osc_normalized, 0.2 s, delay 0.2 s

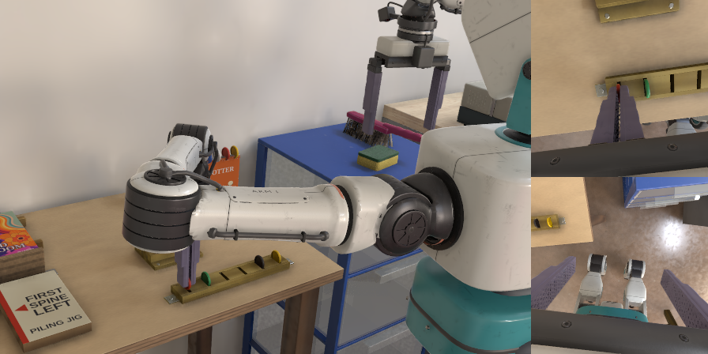R 372 14 295, 0 0 -100, 0 -100 0, 128. L 349 434 38, 0 0 -100, 24 -97 0, 3. Base. Camera -583 712 671, 84 -37 -40, -38 -92 8

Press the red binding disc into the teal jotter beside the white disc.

[0.000, 0.000, 0.000, 0.000, 0.000, 0.000, -1.00, 0.098, -0.010, 0.238, 0.000, 0.000, 0.000, 0.99, 0.000, 0.000, 0.000]
